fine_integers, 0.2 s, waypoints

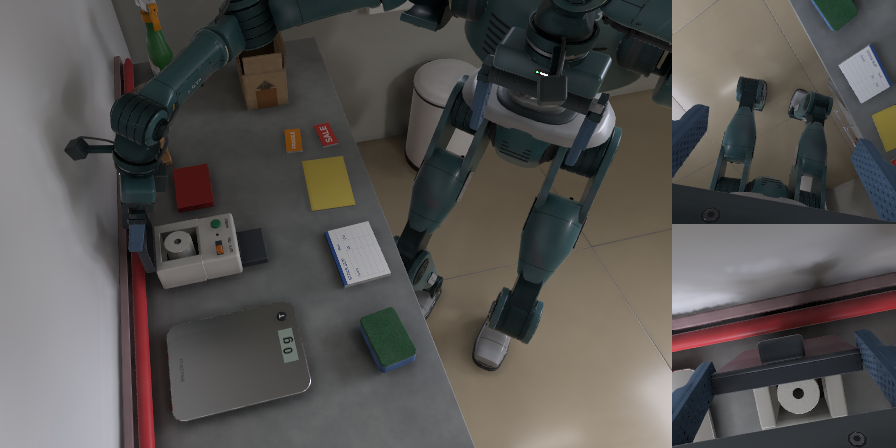R 586 -476 153, 22 -20 -95, -69 -72 -1, 104. L 364 48 412, 0 0 -100, 0 -100 0, 110. Camera 914 110 891, -52 -31 -79, -51 86 0
58584,-47594,15321,27870,-11202,4350,10425,36355,4814,41201,31412,2,-1,11000

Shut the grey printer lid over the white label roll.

56193,-45525,14321,28326,-11515,3262,10033,36356,4770,41168,31415,1,2,11000
